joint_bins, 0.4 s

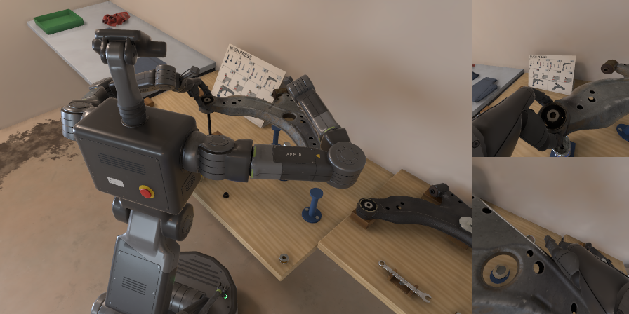R joints 80 76 -70 116 -116 96 -99, 418 -406 1048, -11 12 -99, 69 -70 -16, 0, tips 65 95 80, 23 80 105, 4 84 111, -13 78 106, -32 69 91. L joints 70 29 -64 128 39 -95 102, 432 9 1080, 14 -44 -89, -98 -21 -5, 64, tips 15 -10 125, 23 -90 128, 6 -87 125, -10 -43 56, -22 -41 51. Torso joints 338. Base. Camera -579 -514 1833, 68 27 -68, 36 -93 -1

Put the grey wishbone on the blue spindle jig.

127 126 128 123 125 122 121 0 128 128 128 128 128 128 128 128 128 128 128 128 128 128 128 127 125 124 130 120 123 135 129 128 128 128 128 128 128 128 128 128 128 128 128 128 128 128 128 128 128 128
